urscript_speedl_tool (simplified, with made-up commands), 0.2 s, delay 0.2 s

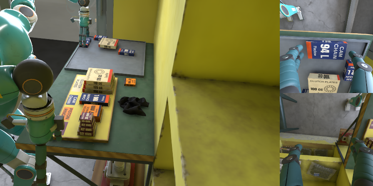R -183 489 391, 0 100 -1, -11 1 99, 126, tips 0 -75 146, 12 74 147, -12 74 147. L -293 612 1431, 0 100 -1, 5 0 100, 123, tips 0 70 146, 12 -70 147, -12 -70 147. Base. Camera 654, 5 57 82, 100 -9 0

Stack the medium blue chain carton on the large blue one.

right: speedl(in_tool([0.000, 0.000, 0.000, 0.00, 0.00, 0.00]), a=5)
right: rq_move(0)
right: set_thumb([0.000, 0.000, 0.000])
right: set_index([0.000, 0.000, 0.000])
right: set_middle([0.000, 0.000, 0.000])
left: speedl(in_tool([0.001, 0.001, 0.013, 0.00, 0.00, 0.00]), a=5)
left: rq_move(4)
left: set_thumb([0.000, 0.000, 0.000])
left: set_index([0.000, 0.000, 0.000])
left: set_middle([0.000, 0.000, 0.000])
set_base([0.000, 0.000, 0.00])
